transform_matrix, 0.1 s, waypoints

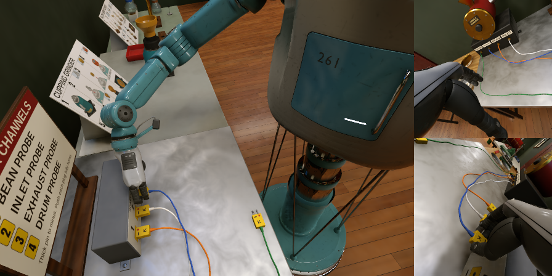R 508 -300 54, 5 -3 -100, 55 84 0, 19, tips 15 28 124, 21 62 126, 4 62 125. L 428 222 245, 0 0 -100, -100 0 0, 96, tips 15 12 123, 21 -106 124, 4 -106 125. Base. Camera 595 96 600, -46 -53 -72, -69 72 -9
right matrix: -0.835 0.548 0.054 0.508 0.547 0.837 -0.031 -0.300 -0.063 0.004 -0.998 0.054; gripper: 0.019; thumb: 0.015 0.028 0.124; index: 0.021 0.062 0.126; middle: 0.004 0.062 0.125
left matrix: 0.000 -1.000 0.000 0.428 -1.000 0.000 0.000 0.222 0.000 0.000 -1.000 0.245; gripper: 0.096; thumb: 0.015 0.012 0.123; index: 0.021 -0.106 0.124; middle: 0.004 -0.106 0.125
base: 0.000 0.000 0.000

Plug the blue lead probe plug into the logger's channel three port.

right matrix: -0.838 0.543 0.049 0.509 0.543 0.839 -0.032 -0.300 -0.059 0.000 -0.998 0.057; gripper: 0.021; thumb: 0.015 0.027 0.124; index: 0.021 0.063 0.126; middle: 0.004 0.063 0.125
left matrix: 0.000 -1.000 0.000 0.429 -1.000 0.000 0.000 0.221 0.000 0.000 -1.000 0.245
